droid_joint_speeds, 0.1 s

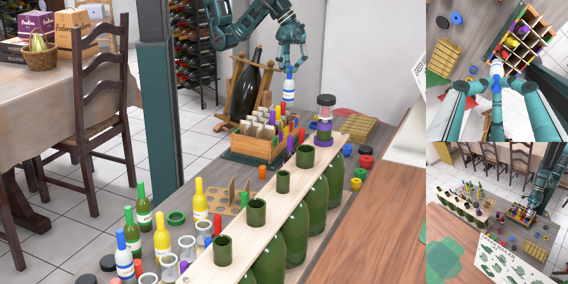R joints 43 8 127 13 -97 166, 360 -226 263, 0 0 -100, -93 38 0, 11, tips 0 -15 151, 11 6 151, -12 7 152. Torso joints 751. Base. Camera 181 -1754 751, -5 89 -44, 100 4 -4

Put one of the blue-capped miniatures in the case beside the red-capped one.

[-0.05, -0.06, -0.07, -0.03, 0.13, 0.00, 0.94, 0.000, 0.000, 0.000, 0.000, 0.000, 0.000, 0.000, 0.000, 0.000, 0.000, 0.000, 0.000, 0.00]
